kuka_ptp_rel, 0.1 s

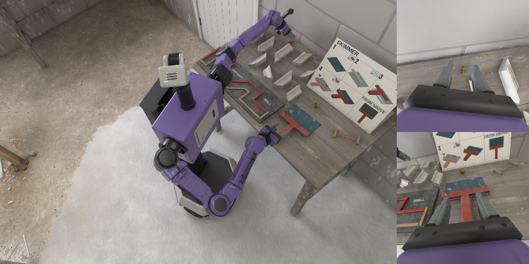R joints 66 15 87 106 9 35 43, 416 222 941, 34 87 -37, 93 -36 0, 60. L joints 142 132 77 75 35 82 -36, 209 866 930, 43 44 -79, 72 -69 0, 44. Torso joints 743. Base. Camera 577 -523 2266, -35 36 -87, 86 49 -14

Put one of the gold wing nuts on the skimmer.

R: PTP_REL {A1 -2.18, A2 0.09, A3 0.68, A4 -0.61, A5 -2.24, A6 -1.43, A7 0.59}
L: PTP_REL {A1 -0.11, A2 -0.55, A3 -0.47, A4 -0.34, A5 -0.72, A6 0.34, A7 1.40}
